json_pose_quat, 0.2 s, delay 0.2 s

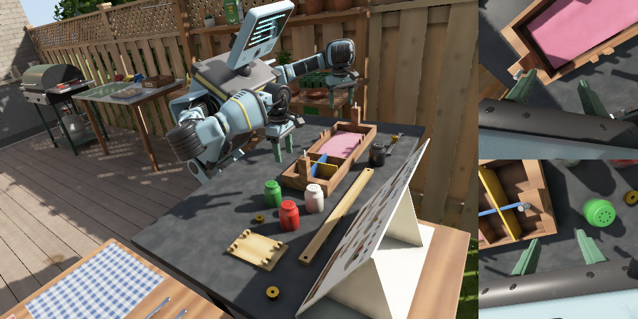R 459 -234 944, 1 0 -100, 0 -100 0, 61. L 478 210 968, 0 1 -100, -71 -70 0, 70. Base. Camera 966 -983 1425, -61 64 -47, 77 62 -17
{"right": {"position": [0.459, -0.234, 0.944], "rotation": [0.001, -1.000, 0.000, -0.004], "gripper": 0.061}, "left": {"position": [0.478, 0.210, 0.968], "rotation": [0.002, -0.923, 0.385, 0.003], "gripper": 0.070}, "base": [0.000, 0.000, 0.000]}

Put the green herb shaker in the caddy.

{"right": {"position": [0.459, -0.311, 0.929], "rotation": [0.001, -1.000, -0.001, -0.005], "gripper": 0.065}, "left": {"position": [0.478, 0.209, 0.969]}}
